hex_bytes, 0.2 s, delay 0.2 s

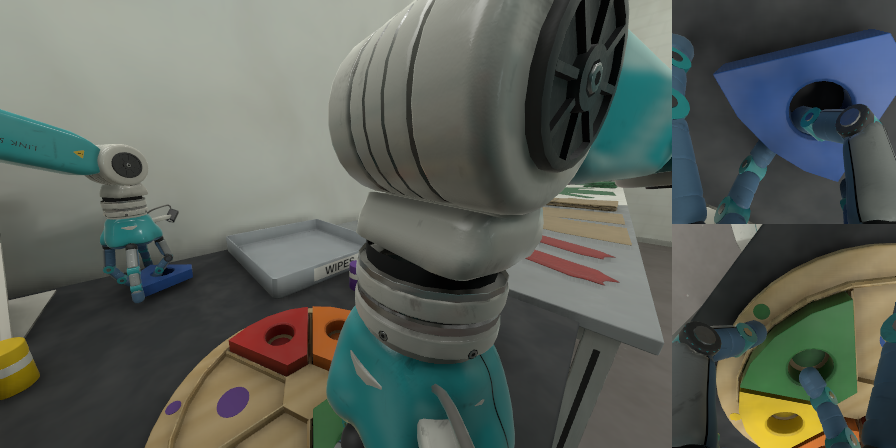R 37 195 92, -1 100 1, -61 -1 79, 37, tips 0 -25 123, 92 0 112, 0 25 123, -92 0 112. L -374 219 393, 1 100 0, 83 0 56, 18, tips 0 16 122, 76 0 121, 0 -15 122, -75 0 122. Base. Camera 243, 0 27 96, 100 0 0

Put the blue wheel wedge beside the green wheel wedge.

7B383C6F67FE8027BAB4B8008008008008008008008008008008008008017FD76B800800800FA3800800800800800800800800800800800800800800800
